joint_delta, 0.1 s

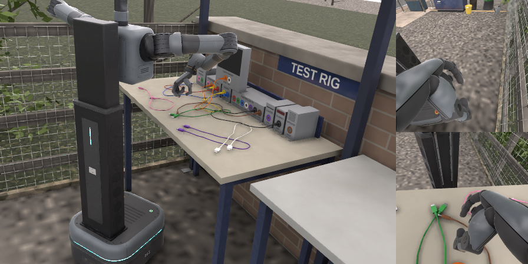R joints 77 69 -99 107 -61 76 108, 333 -176 920, -25 -42 -87, -55 80 -23, 13, tips 17 26 108, 26 67 109, 6 44 75, -13 40 67. L joints 86 110 -107 120 -86 102 44, 281 438 991, 5 47 -88, 97 18 15, 18, tips 17 -22 108, 26 -71 109, 6 -44 74, -13 -41 66. Torso joints 676. Base. Camera -1252 -1207 1568, 79 46 -41, 53 -85 7

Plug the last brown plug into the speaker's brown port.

R458537488539492408574500t500500500i501500500m500500500r500501499 L500499500499500500500501t500500500i500500500m500500500r500500499
